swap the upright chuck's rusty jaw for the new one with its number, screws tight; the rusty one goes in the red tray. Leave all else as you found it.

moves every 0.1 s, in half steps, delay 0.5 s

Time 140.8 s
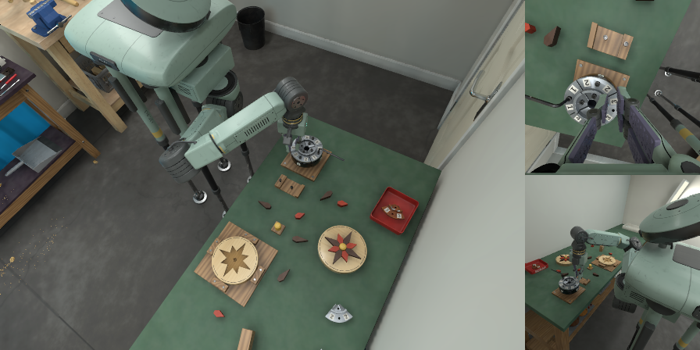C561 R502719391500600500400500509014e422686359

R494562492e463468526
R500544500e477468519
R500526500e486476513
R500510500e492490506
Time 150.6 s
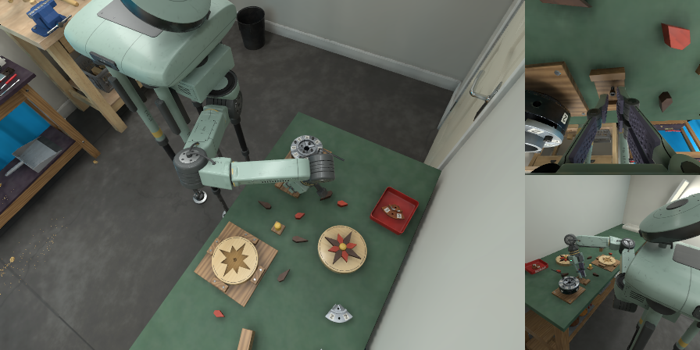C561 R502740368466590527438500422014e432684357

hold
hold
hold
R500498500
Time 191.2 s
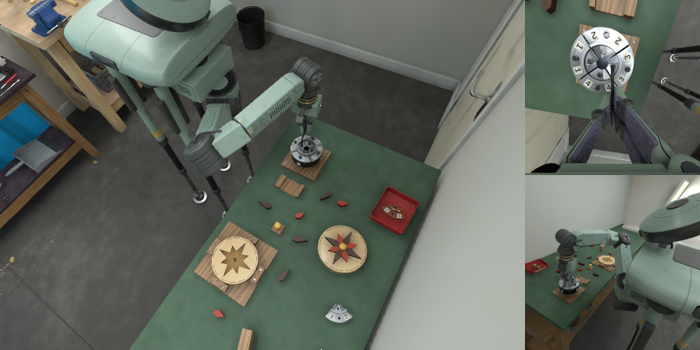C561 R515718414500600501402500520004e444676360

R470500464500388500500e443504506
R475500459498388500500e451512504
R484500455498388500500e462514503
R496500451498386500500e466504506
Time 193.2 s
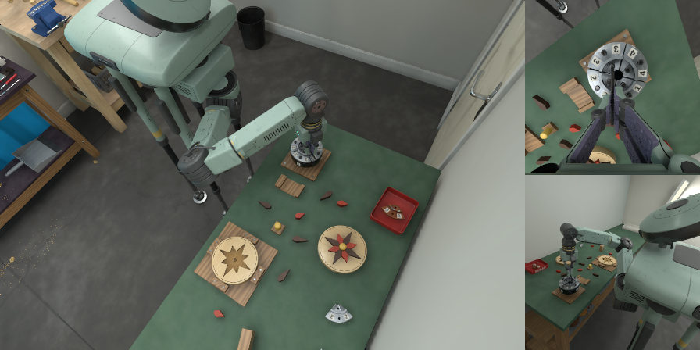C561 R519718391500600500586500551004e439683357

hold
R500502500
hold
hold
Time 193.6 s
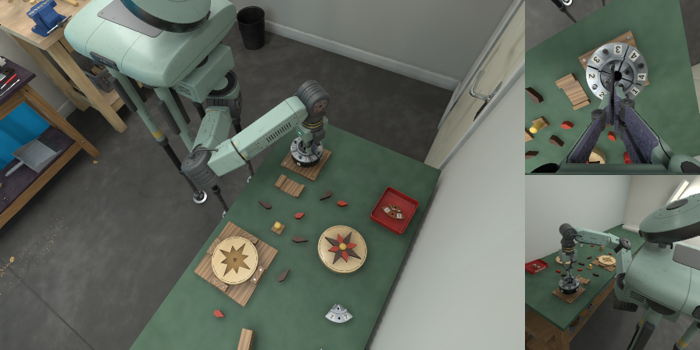C561 R519718391500600500585500553004e439684357

R491500496500524500500
R480500491500550500500
R468500490500578500500
R460500494500594500500
R457500500500600502500e434448533
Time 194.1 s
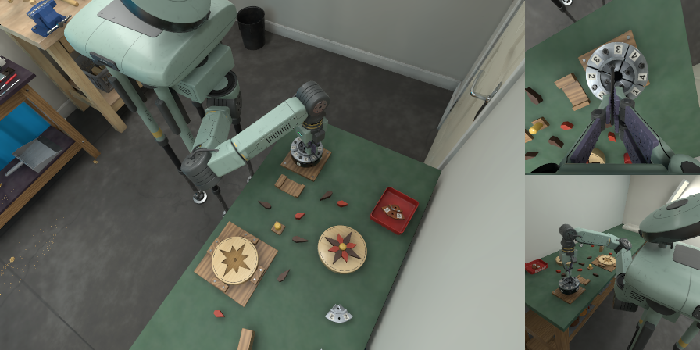C561 R519719391500600500585500553004e439684357

R457500508501602502500e446464528
R457500516501606502500e453476523
R461500523501604502500e466494512
R465500532501608502500e475498508
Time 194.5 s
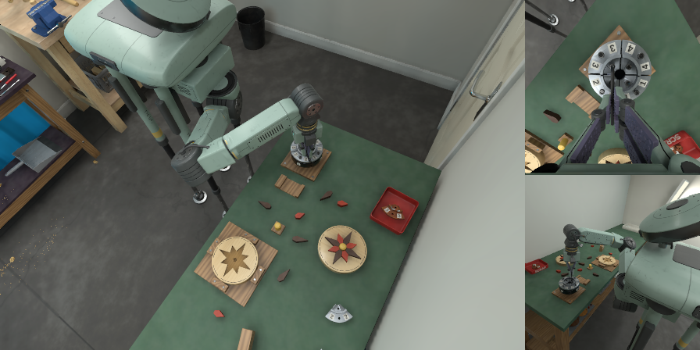C561 R513719389501600500600499505004e429679360

R472500538501608502500e484496506
R479502544502608500500e495496505
R489500543502600500500e504496499
R496500534504578501500e506490501
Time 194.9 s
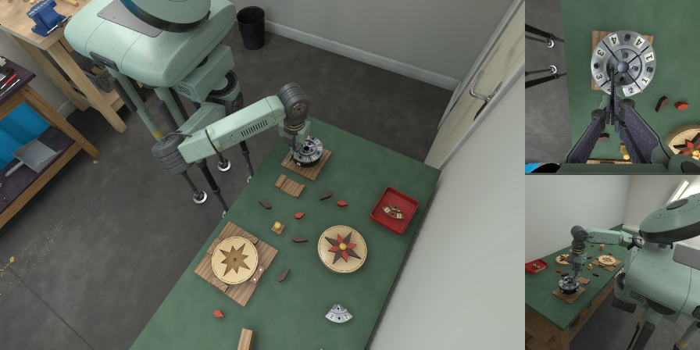C561 R504719392501600499578499437004e419674365

R500500525504554501500e511496499
R502500523504552501500e514502495
R506500526502558500500e521504491
R507500529502562500500e526506488
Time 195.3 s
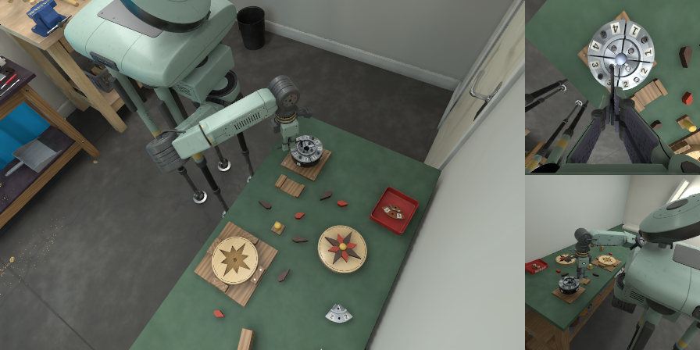C561 R500719399501600498515498401004e417673366

R512500528502564499500e522498493
R514500526502564499500e524494496
R516500525502564500500e528492497
R519500523502566499500e533502494
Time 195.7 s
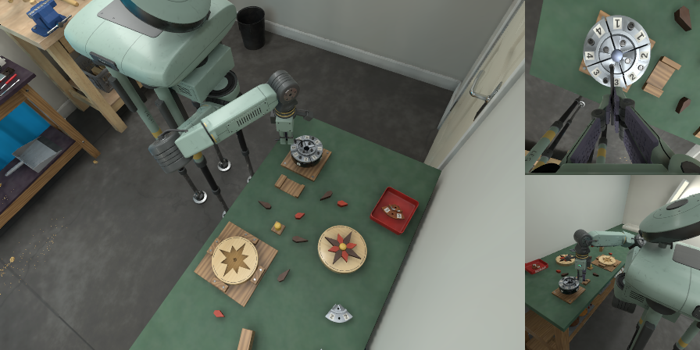C561 R500719404500600499477499403004e420673365

R521500522502564499500e533506490
R520500517502556499500e531506491
R519500513502546499500e517494498
R514500510502528499500
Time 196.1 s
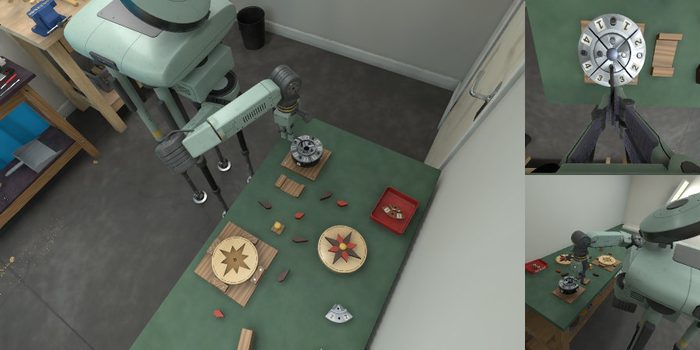C561 R502719409499600499441499420004e426672363

R509500506502516499500
hold
hold
R504500501502502499500
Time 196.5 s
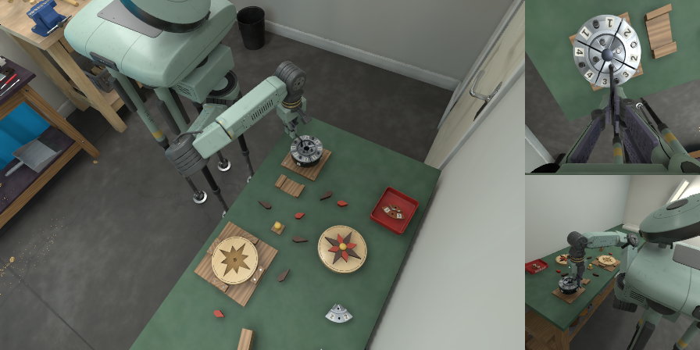C561 R505719412499600499417499444004e432673362

R502500500502496499500
R499500498502488499500
R497500497500482500500
R495500497500480500500
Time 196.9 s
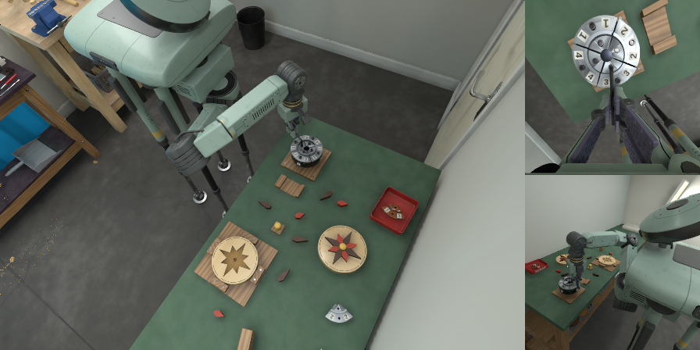C561 R505719412499600499415499447004e432672362

R495500497500482500500
R497492497
R500484500
R500480500
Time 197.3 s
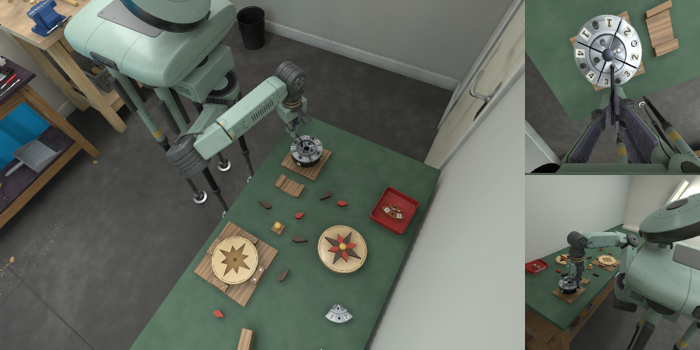C561 R505719412500600500420500440004e432675361

R499482498500496500500
R494488492500476500500
R487496484500452500500
R478500474500422500500e480536489
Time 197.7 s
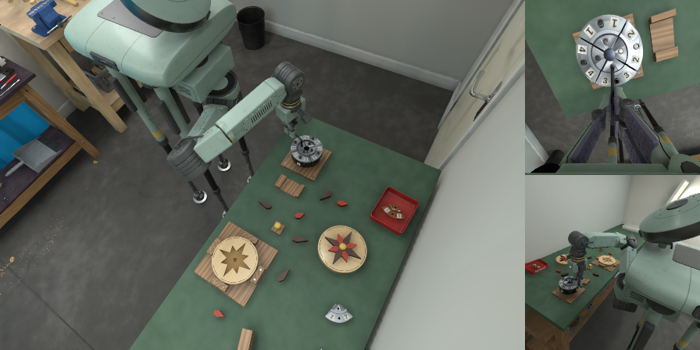C561 R504718411500600500425500434004e432676361

R476502463500400500500e461522499
R480500458498386500500e451504508
R490500456498384501500e461498509
R500500457498386501500e470490511
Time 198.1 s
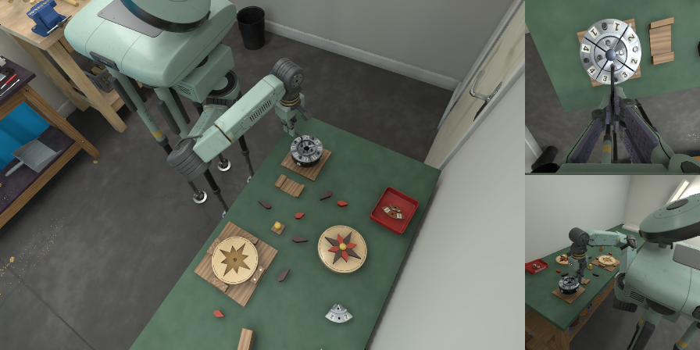C561 R503715410500600500437500422004e432679359

R511500457500384502500e486492507
R520498462500382500500e493490504
R529498468498382500500e511494499
R535500476498382500500e527502492
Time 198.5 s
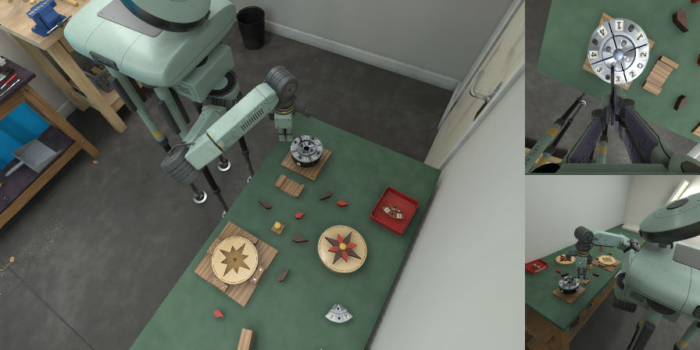C561 R499715401500600500508500400004e423682360

R537500484498386500500e535504490
R543500494500382500500e539498491
R542500504500384500500e548504489
R542500515500384500500e547498493
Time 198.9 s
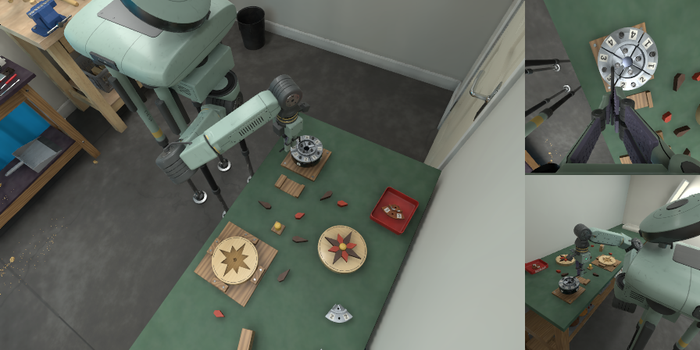C561 R503715393500600500579500439004e423680361

R537500524500386498500e547500495
R533498533499382498500e544496497
R525500539498386500500e547504495
R518502542500390500500e539496500
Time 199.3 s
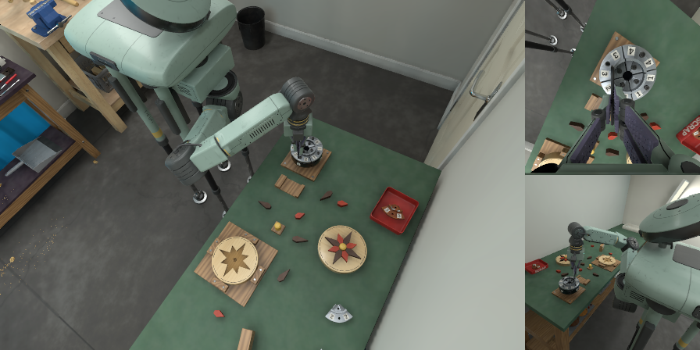C561 R511715392500600500598500518004e432681359

R512504542500402500500e536508497
R505506528500434500500e526514494
R502508515500464500500
hold
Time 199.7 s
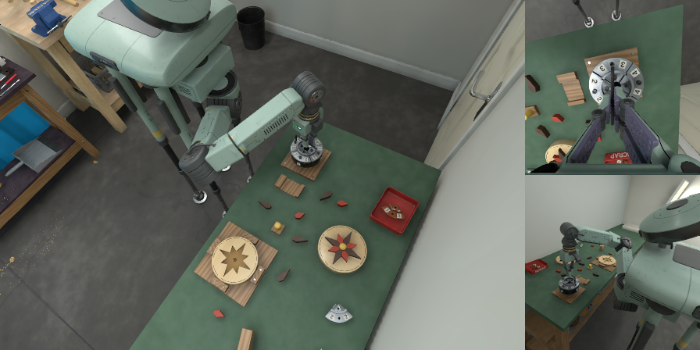C561 R518715398500600499554500584004e441681358

hold
hold
R500502500
R500506502
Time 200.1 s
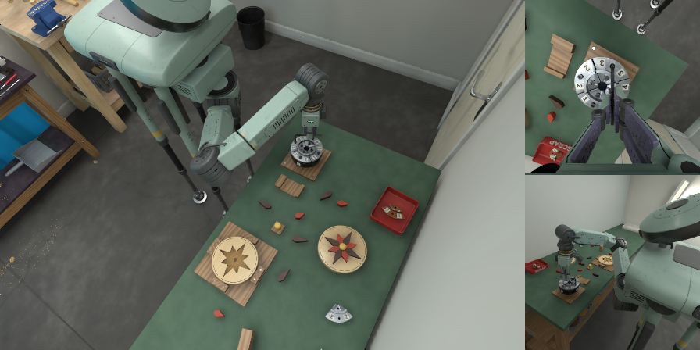C561 R519716404500600499506500600004e447682357

R500506502
R500506502500498500500
R500504500
R500506500
hold
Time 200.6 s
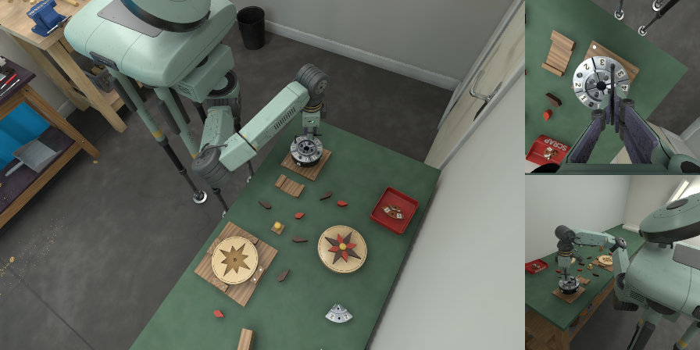C561 R519717404500600500505500600004e447683357

hold
hold
R499500487502528500500
R496500476502556500500
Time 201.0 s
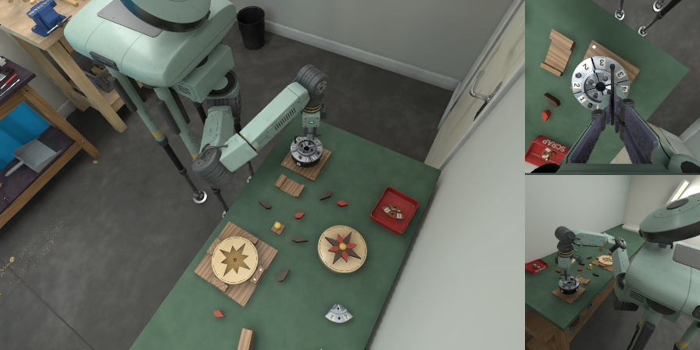C561 R519718404500600500504501600004e448683357

R488500464500586500500
R477500459498606500500e433454522
R468500461500616500500e422446530
R458500469500618500500e430468524
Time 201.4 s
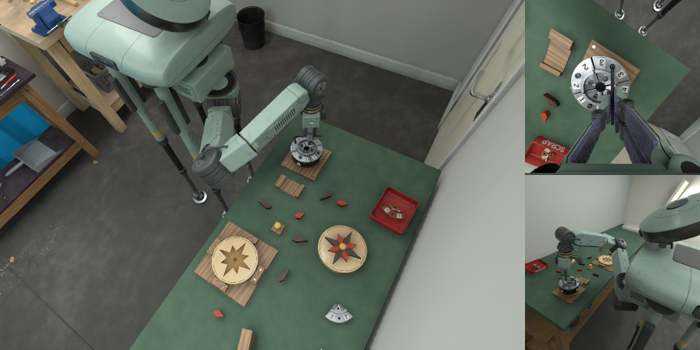C561 R519718404500600500511500599004e447683357

R454500478500620502500e435482519
R450502487501620502500e443498515
R449500498501616502500e449500514
R450500510501618502500e451502513
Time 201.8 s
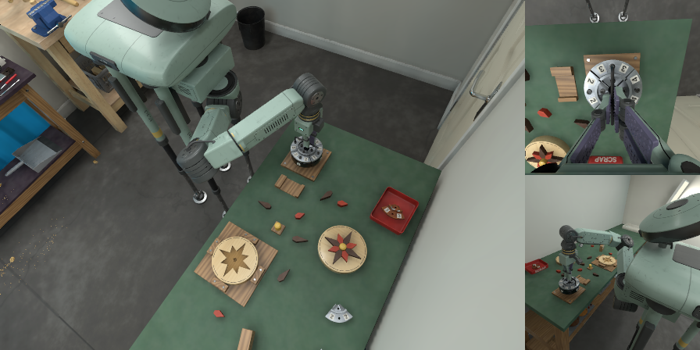C561 R515718396501600500573499568004e434675361

R451500521501618502500e462502513
R460500529501614502500e471506507
R466500537502612500500e480506505
R475500543502612500500e490498506
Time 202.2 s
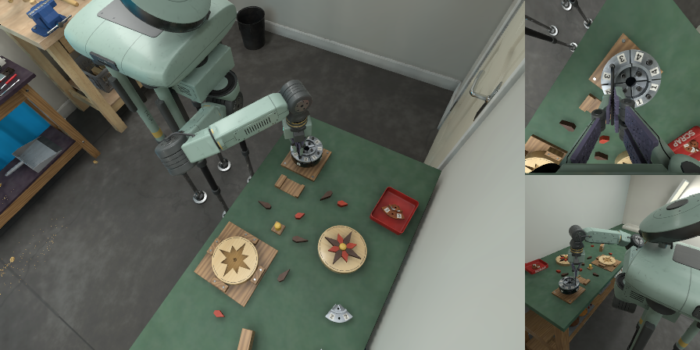C561 R506718392501600500599499490004e421674364

R484500546504610501500e502498500
R493500546504606501500e518498494
R502500548502608500500e527496490
R511500546502610500500e537492491
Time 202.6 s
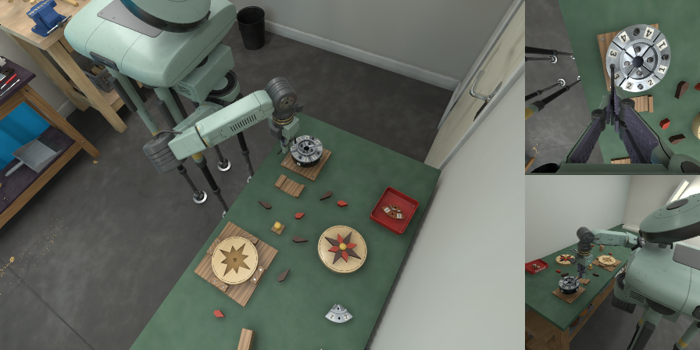C561 R497718398501600499559499419004e413674366

R520500544502610499500e546490491
R529500540502612499500e548484491
R535500533502612499500e553486493
R541500525502610499500e566508482
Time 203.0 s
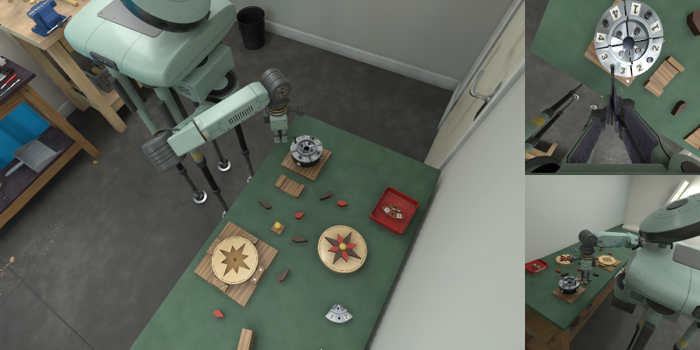C561 R494718407500600499484499401004e415673366

R545500517503612497500e574524475
R550500506503616497500e564516485
R548500498502612499500e549506494
R541502492500596498500e525486506
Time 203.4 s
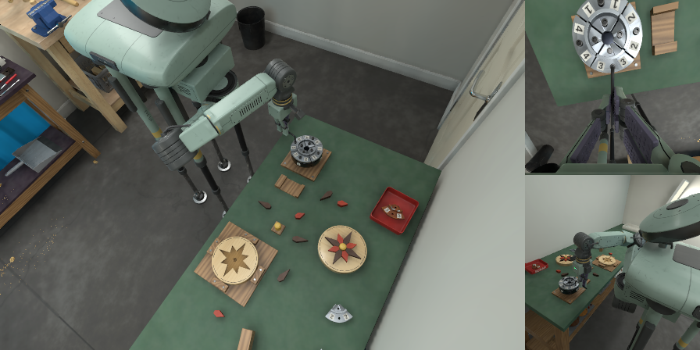C561 R500718415499600499418499442004e426669365

R529500491500570498500e505474514
R514496493500536498500e495480511
R500492500500502498500e497498503
R486490507500464498500e502520490
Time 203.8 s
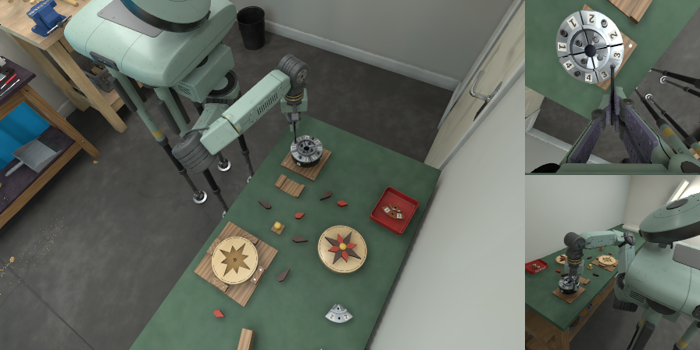C561 R509718417500600500402500519004e439671362

R470494511500430498500e507544479
R459498508500404500500e505558472
R451502500498388500500e504568474
R451500492498382500500e489560479
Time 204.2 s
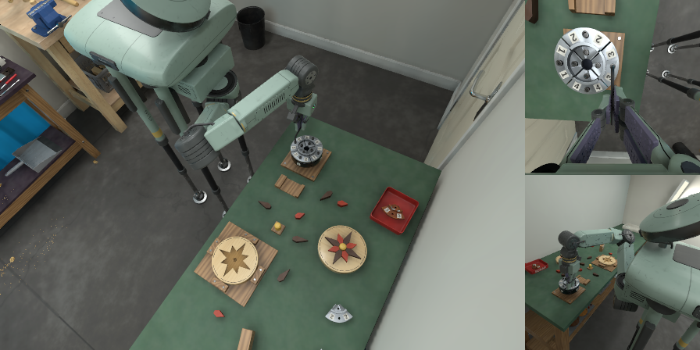C561 R513718416500600500412500548004e440668364

R451502482498380500500e477552486
R458500471500384502500e476548490
R468500465500388502500e475544492
R475500461498388501500e482550489
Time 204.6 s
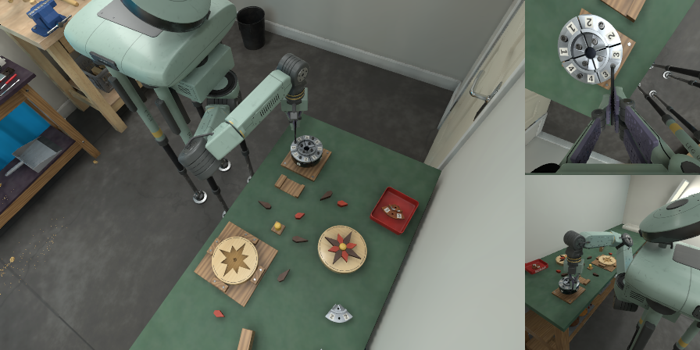C561 R505717417501600500401501487004e440679358

R482500456498392500500e478536497
R493500455498390500500e473520501
R501500453498390500500e461494509
R512500453498388500500e453470515
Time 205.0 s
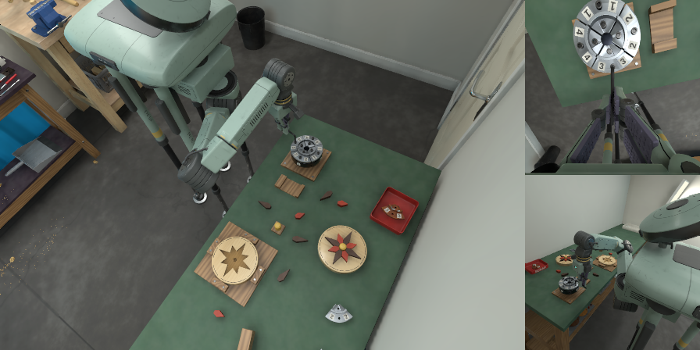C561 R497717412501600501444501417004e434690355

R519498455498388500500e455448522
R526500461499388498500e465440526
R535500468499386498500e487452517
R544500474499382498500e512460511
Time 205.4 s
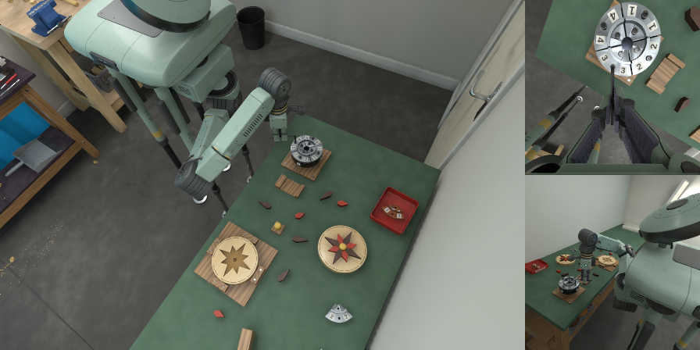C561 R495717403500600501518501402004e428695355

R549500484499380498500e532466506
R549500494499382498500e549488496
R550498506499378498500e558500490
R549500516499378498500e560498492
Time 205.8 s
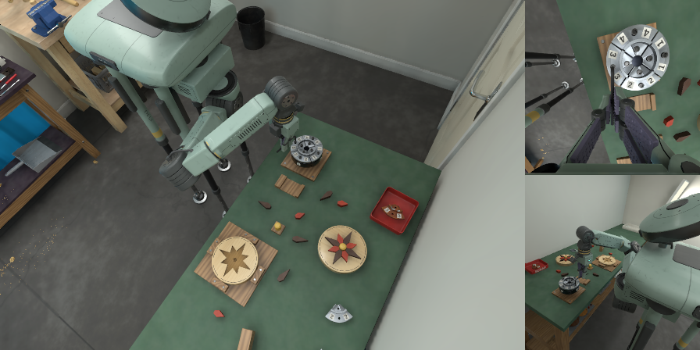C561 R500717395500600501583500444004e422685359

R545500528499378498500e562502493
R537500534499380498500e559500496
R529500542499378498500e556504498
R519500546498386500500e548500500
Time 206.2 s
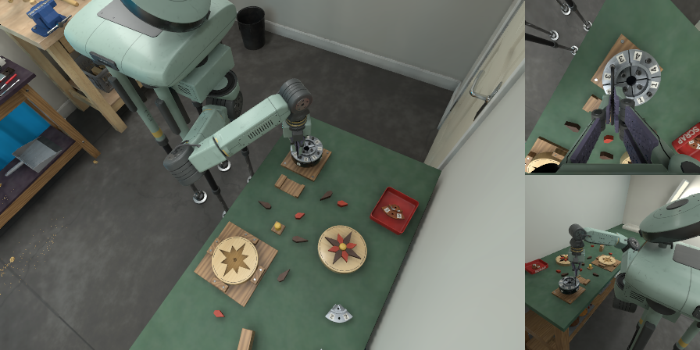C561 R510717393500600501596500527004e430682358

R509500539500406500500e542510498
R501500527500434500500
R499502512500468500500
R501504504500490500500
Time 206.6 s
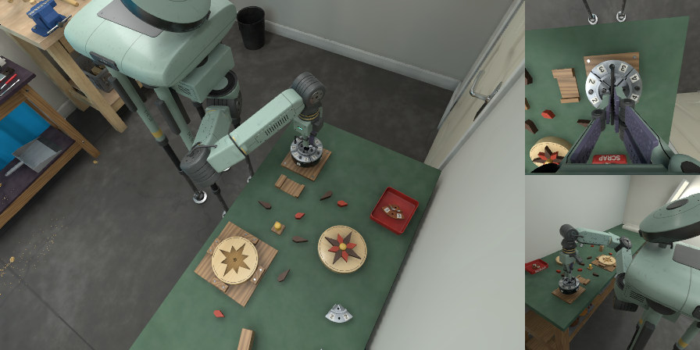C561 R518717400501600500542500591004e442682357

hold
R500504500
R498504500
R500506500
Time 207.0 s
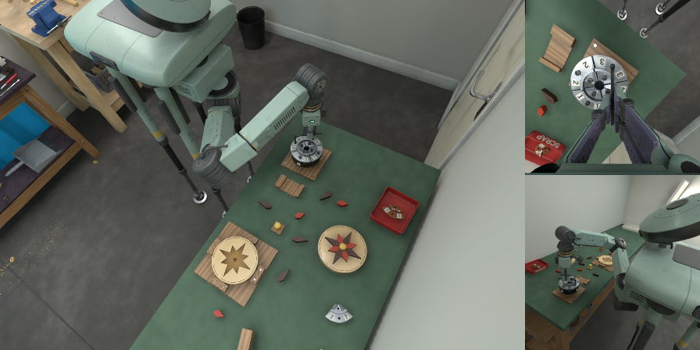C561 R519717406501600500494500600004e448684357

R500504500
hold
hold
R499500487500528500500
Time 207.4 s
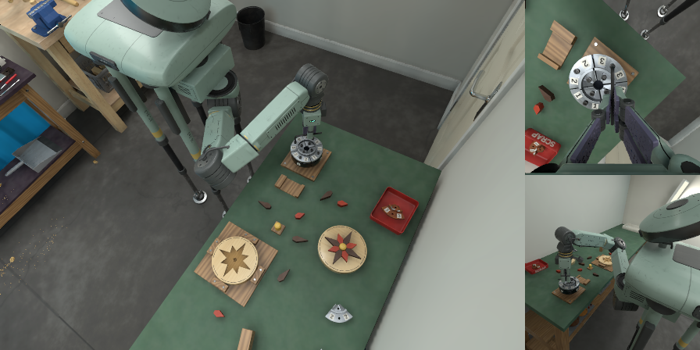C561 R519718406501600500493500600004e449685357

R498500475500558500500
R493500463502586500500
R482500458500606500500e437456519
R471500458500618502500e427446527
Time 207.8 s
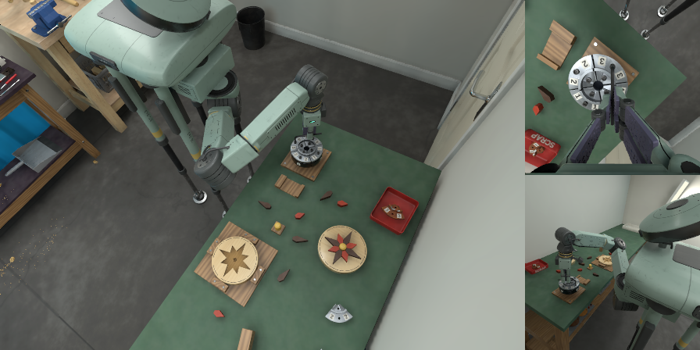C561 R519718406501600500493500600004e448685356

R464500464500618502500e429454528
R455500472500620502500e435478521
R452500484500618502500e443494515
R448500493501620502500e442496516
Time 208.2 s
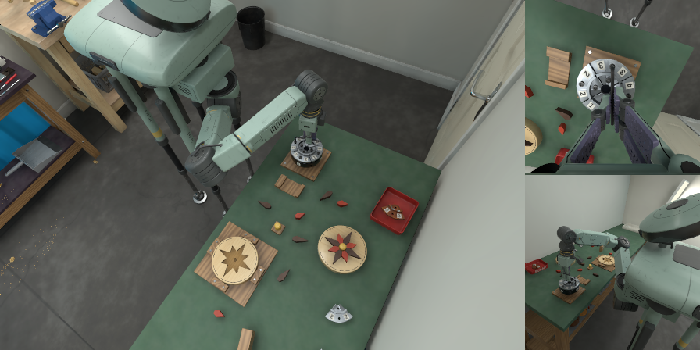C561 R518718399501600501549499587004e439679359

R447500505501620502500e447498516
R451500516501618502500e456506510
R459500525501614502500e470510505
R463502534502614500500e476508506
